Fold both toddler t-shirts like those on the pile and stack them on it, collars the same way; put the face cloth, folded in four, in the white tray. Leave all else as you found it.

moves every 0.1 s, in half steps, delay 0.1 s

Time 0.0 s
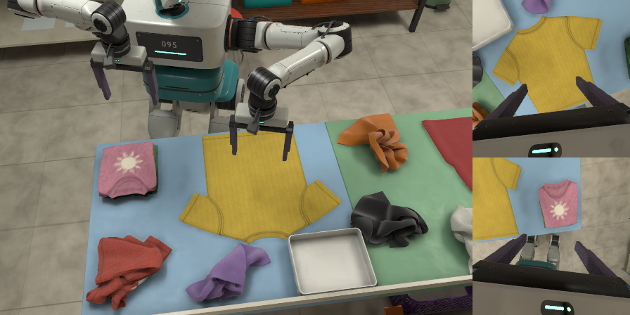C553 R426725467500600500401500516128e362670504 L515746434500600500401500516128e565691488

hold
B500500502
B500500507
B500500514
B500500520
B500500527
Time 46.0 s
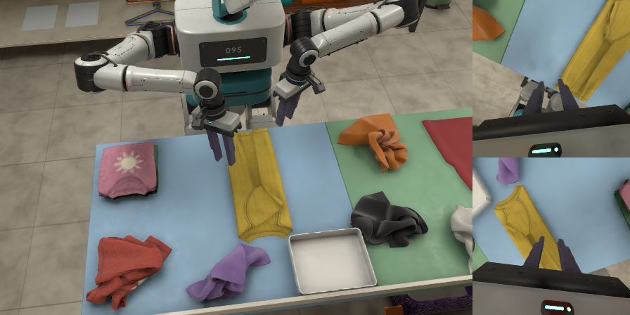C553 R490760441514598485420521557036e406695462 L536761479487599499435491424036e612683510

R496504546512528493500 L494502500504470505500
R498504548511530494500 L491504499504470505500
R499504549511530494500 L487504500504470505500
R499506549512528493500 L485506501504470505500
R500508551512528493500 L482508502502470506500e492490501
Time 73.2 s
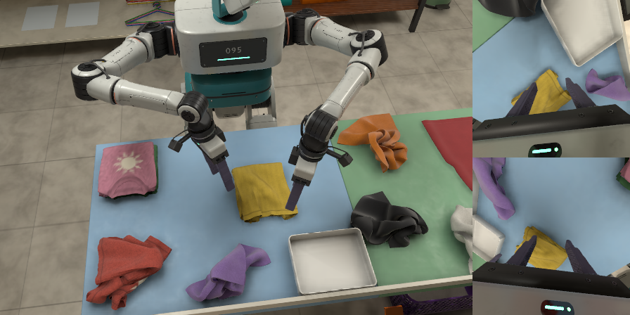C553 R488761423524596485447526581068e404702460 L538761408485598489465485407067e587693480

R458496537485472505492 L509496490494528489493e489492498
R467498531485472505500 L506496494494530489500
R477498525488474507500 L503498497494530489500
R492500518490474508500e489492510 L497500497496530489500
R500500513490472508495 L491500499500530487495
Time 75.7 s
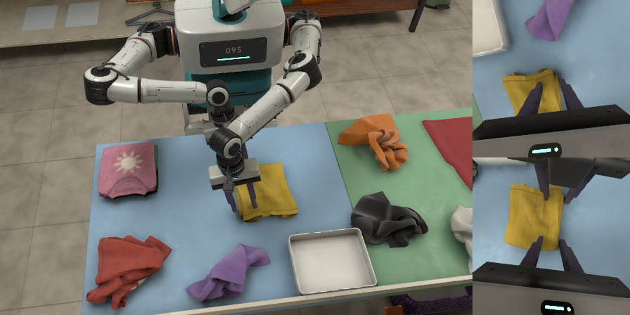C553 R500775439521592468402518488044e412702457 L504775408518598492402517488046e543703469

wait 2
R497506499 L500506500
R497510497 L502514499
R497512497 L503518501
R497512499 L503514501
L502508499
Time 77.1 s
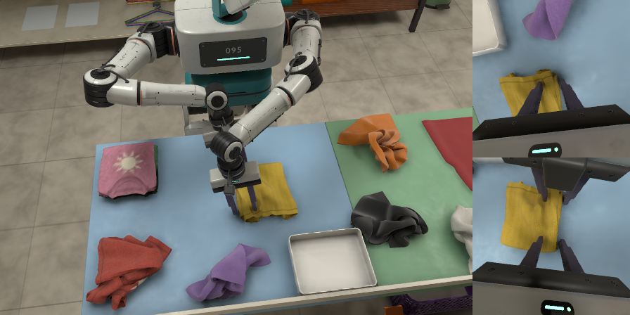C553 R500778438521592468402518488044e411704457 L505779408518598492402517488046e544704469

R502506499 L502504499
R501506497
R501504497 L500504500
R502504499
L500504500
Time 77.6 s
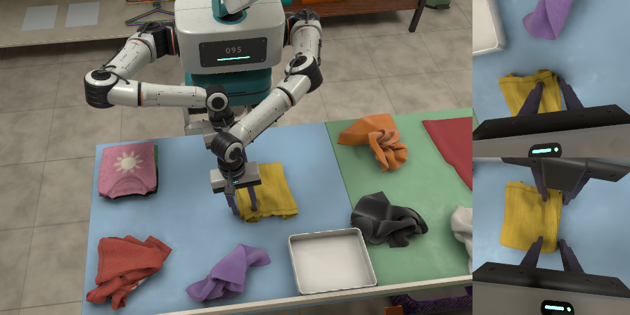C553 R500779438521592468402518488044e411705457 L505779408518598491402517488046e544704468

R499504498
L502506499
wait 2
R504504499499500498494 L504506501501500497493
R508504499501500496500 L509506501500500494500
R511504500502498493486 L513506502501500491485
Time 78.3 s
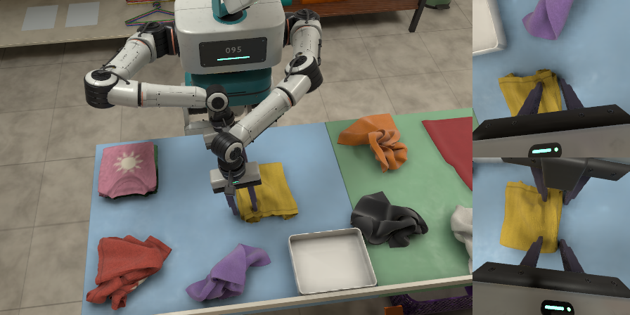C553 R500779438522592468403519488045e411705456 L505779408518598491402517488047e544705468

R513504500501498491500 L515506501502500489500
R513502502500500489479 L515504501502500489485
R509500501501500491500 L513502502500500489500
R508502499501500491492 L511502500501500491492
R508502499501500491500 L511502500501500491500
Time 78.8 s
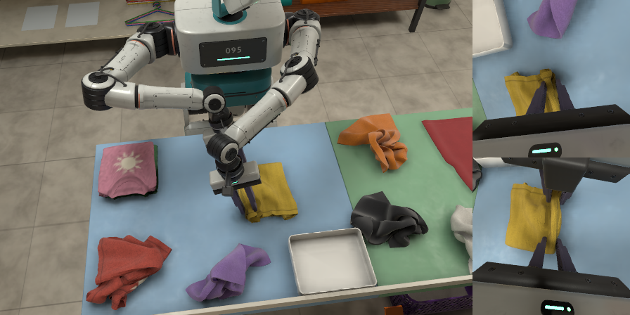C553 R503779438529591469404526487018e409707457 L508779409526596492404525488018e541705469

R504502501502500493491 L506504500502500493491
R503502501502500495491 L502504499502500493491
R500506500501500497495 L500508500501500496495
R502506499501500497495 L502506499499500498495
hold
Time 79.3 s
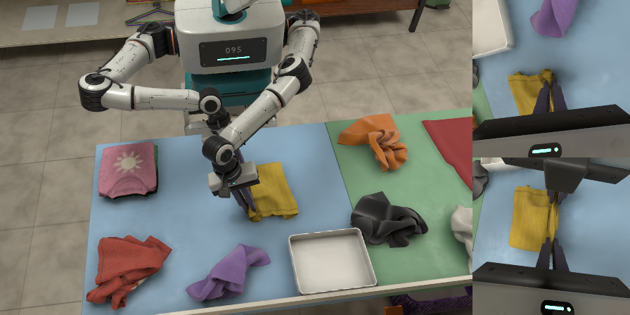C553 R504779438534589469406532488007e406709457 L509779409532595493406531488008e537706469

R500506500
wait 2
R501500502501500502500 L500500500
R499492503 L500492500
R501484504501502504500 L501484502
R502476506 L501474502
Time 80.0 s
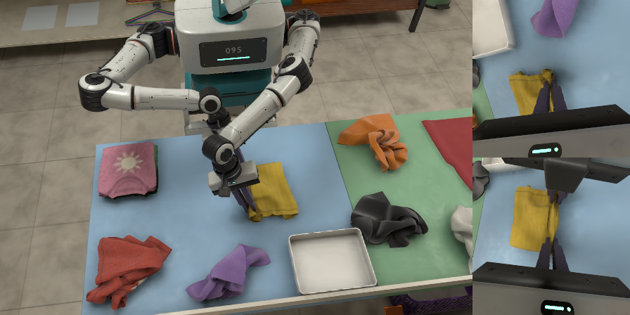C553 R504778438534589470406532488007e407708457 L509778409532595493406531489008e538706469

R505468507501500504500 L501466504501500502500
R505464507499500504500 L503464503499500504500
R509464507500500506500 L508464504500500506500
R511466507500500506500 L508466505500500506500
R511470507499500504500 L511470507499500504500
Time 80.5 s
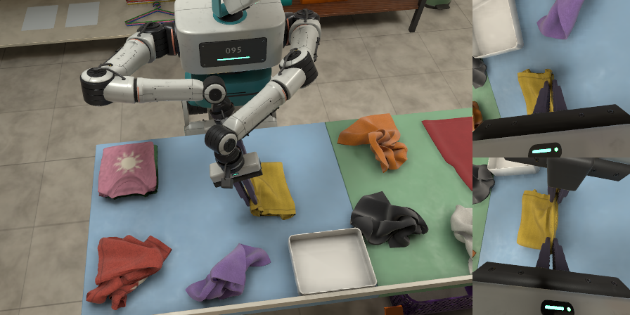C553 R506768440529591470404527489007e412701457 L510769410528596493404527489008e543699470

R511472507499500504500 L510472505499500504500
R510478505499500504500 L508478505499500504500
R508484504 L508484504
R503492503 L504492501
L502498499
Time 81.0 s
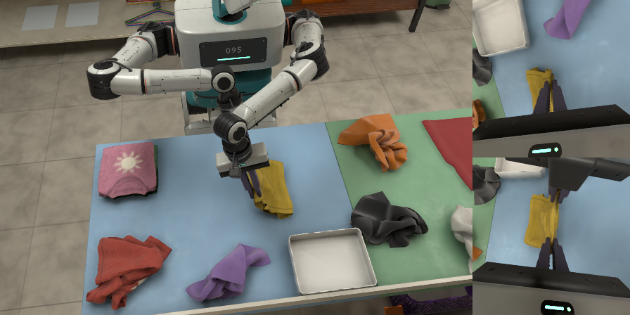C553 R508763441526591469404524488007e415698457 L512763412525597492404524489008e547695471

hold
hold
R503492503499500503500 L503492501499500503500
R506480504500500506500 L508480504498500505500
R510468505499500509500 L510466505499500509500
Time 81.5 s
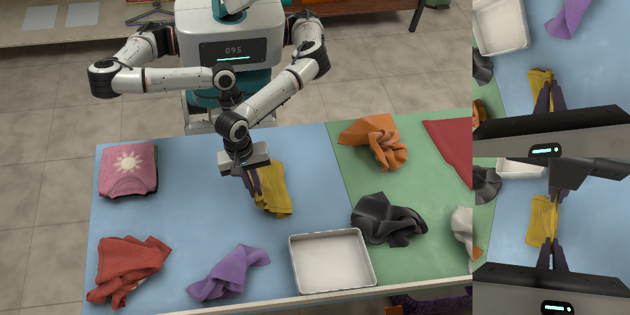C553 R508761441525592469403522488007e416697457 L513761412524597492403523489008e548695471

R510460505498500511500 L508458505500500511500
R506456504498500513500 L506454504498500513500
R504452505498500513500 L505450502498498513500
R501452504499498515500 L503452501499498515500
R496456501500496517500e531464514 L498454501499496515500
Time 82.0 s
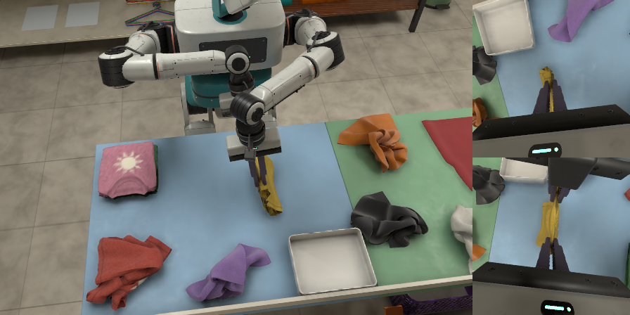C553 R510749443515593468401511488007e425689459 L515749413513599491401512488008e557689473

R487456498498494518500 L491456499497494516500
R475456496496492518500 L482456496498492518500
R465456491497492520500 L472458493498490518500
R456460490499490522500 L467460491498488518500
R452468490499490522500 L462468490498490518500
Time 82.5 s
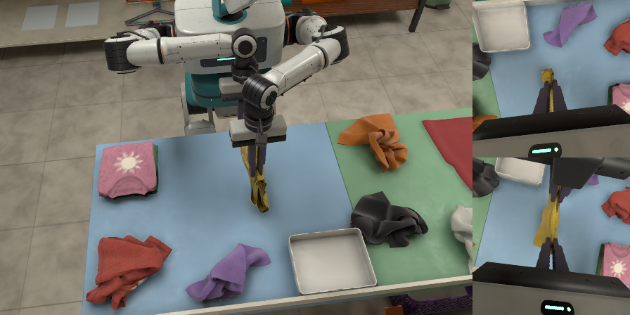C553 R503736441499594466402491480007e429680464 L509736412496599489402494479008e559685475

R451476488497490520500 L462476490498490518500
R453486487497490516500 L465486491497488516500
R455494489498490513500 L467494491498488513500
R455498489498488511500 L466498489498488511500
R455498487498488511500e469488515 L466498489498488511500
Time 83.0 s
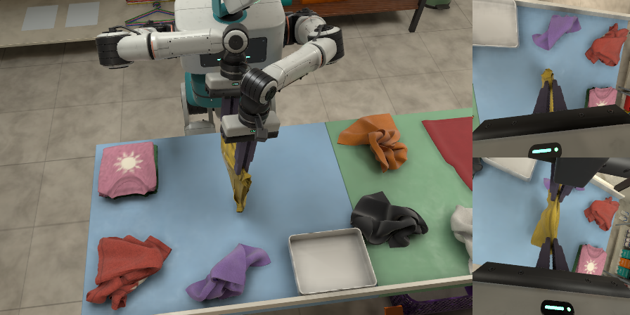C553 R491732438490593464407478471007e425679465 L501732410485598487406481470008e557685475

R455498487498488511500e468480522 L466496489498488511500e490498502
R454496485498488511500e468488516 L466496489498488511500
R453498483499488509500 L465498487498488511500
R451498482499488509500 L463500486498488511500
R451498482498488511500 L463498486498488511500
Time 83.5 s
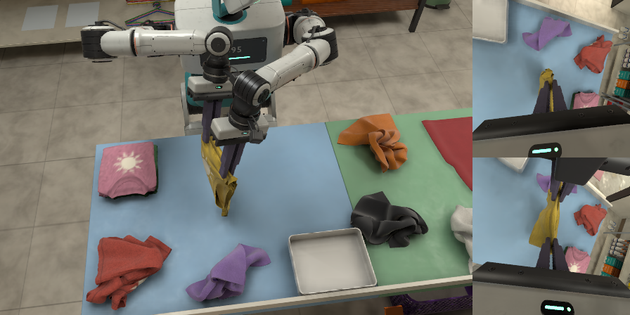C553 R479732434486591460413469461007e415677468 L491732406476596483413471460008e553686475

R449500482498488511500 L461498487498488511500
R448500481500488511500 L460498485498488511500
R448500479500488511500 L460498485498488511500
R450498480497490510500 L463500486498488511500
R455498482496490508500 L467500486497490510500
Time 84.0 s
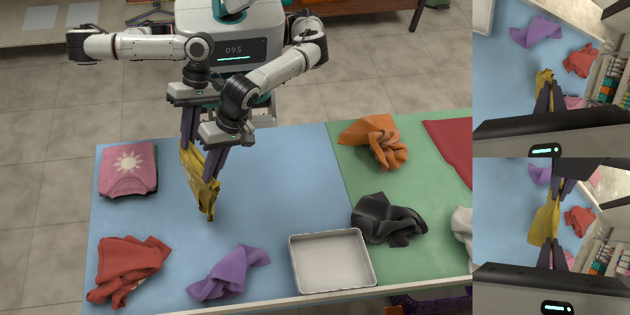C553 R465732428482589457422461452007e404681470 L480731403468592479421462452008e547688474

R465500485498492507500 L474500488498492507500
R475500490500496506500e486500509 L481498490498494505500
R488500496 L492498495
hold
R500500500500500500500
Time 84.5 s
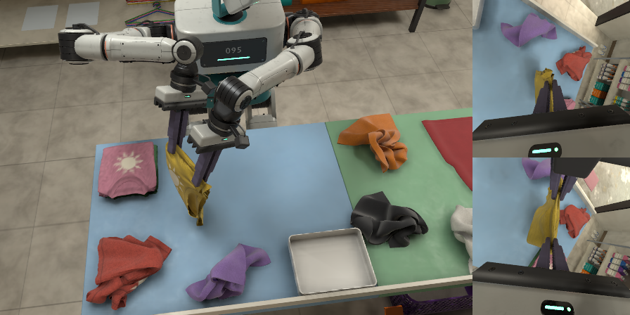C553 R458732425480587455426457449007e398682473 L475731400465591476426458448008e543690474

hold
L500500500
hold
B500500495
B500500483
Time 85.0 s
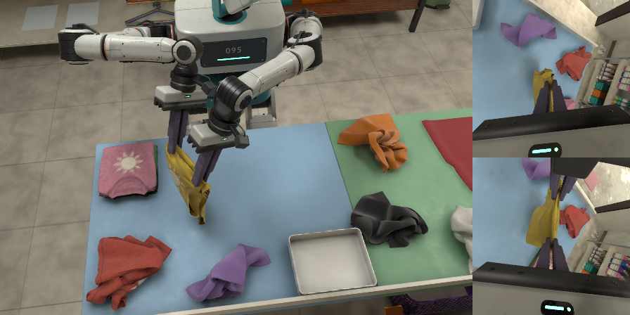C553 R458732425481587455426457449007e398682473 L475731400465591476426458448008e544690474

B500500468
R496500501 B500500454
R496500501 L497500499 B500500443
L496500499 B500500435
R498500501 B500500430
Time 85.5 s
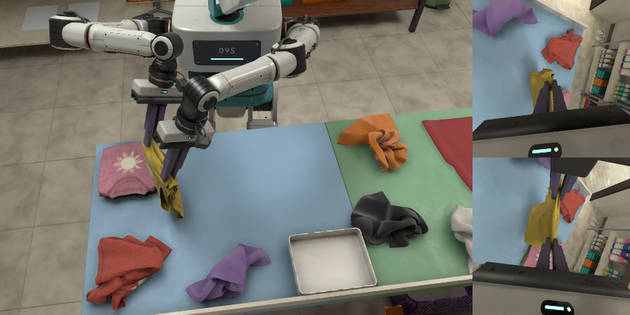C553 R438732432474587459418457461007e389682486 L451731405462591482418458461008e533690468

B500500429
B500500432
B500500438
B500500447
B500500458
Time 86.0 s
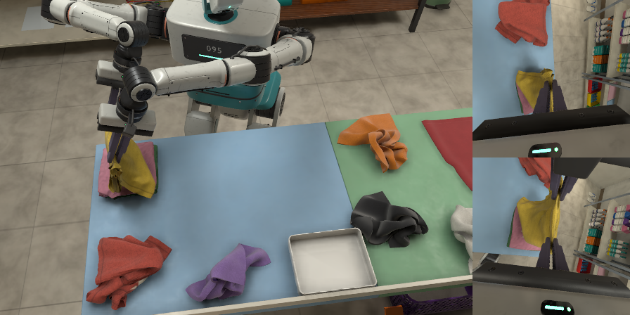C553 R409732451464587467411457484007e375683520 L414732422459591492411458484008e507690460

L502498499 B500500472
L504500499 B500500487
R504498499 L505500496
hold
R500500500
